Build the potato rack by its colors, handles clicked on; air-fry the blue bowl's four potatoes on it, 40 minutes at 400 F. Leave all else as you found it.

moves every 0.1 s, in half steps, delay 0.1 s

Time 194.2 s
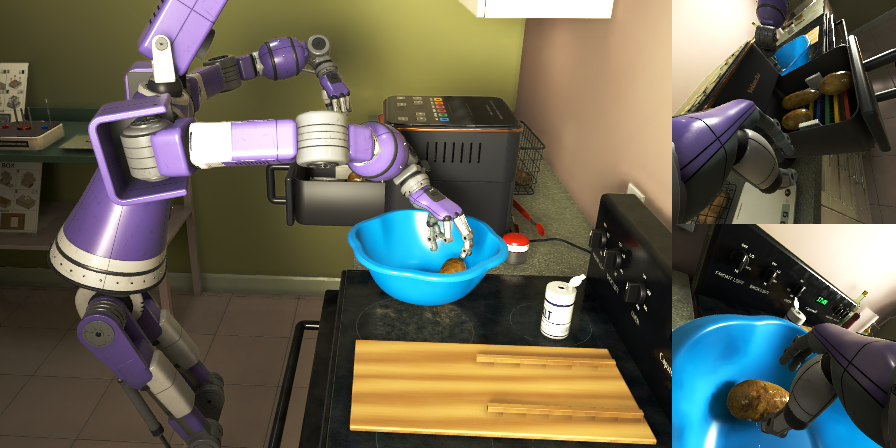C525 R562653552515598485568479430069t515505624i524588625m506588626r490540566e496583521 L501623697511599495456509590017t515469624i524437625m507437625r490460566e421589699

R495522488500472500500e493494462
R495524488500470500500
R499524491500480500500
R500528494
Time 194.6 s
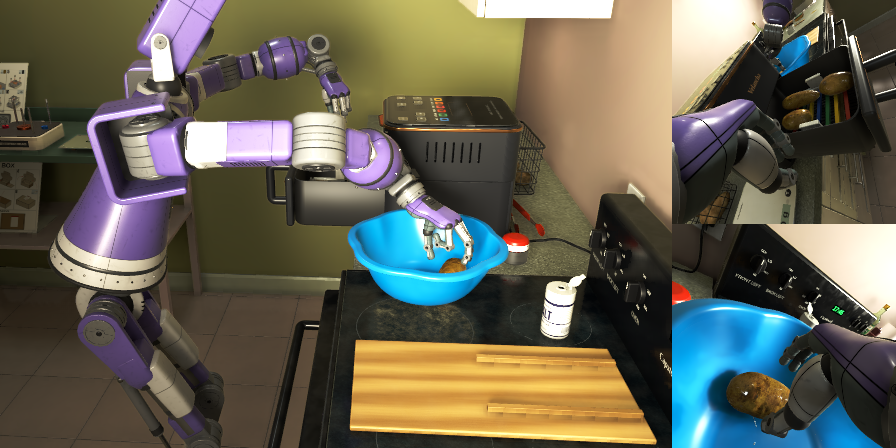C525 R561658550517598488579479443069t515505624i524588625m506588626r490540566e494583514 L501623697511599495456509590017t515469624i524437625m507437625r490460566e421588699

R503524497
R503524497
R503524497
R505522497
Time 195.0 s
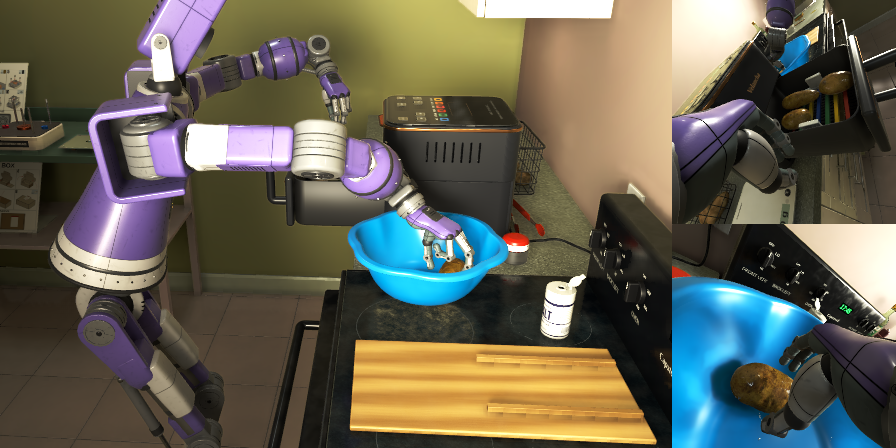C525 R562663549517598488580479443069t515505624i524588625m506588626r490540566e495586514 L501623697511599495456509590017t515469624i524437625m507437625r490460566e421588699

R504522499
R504520499
R503512499
hold
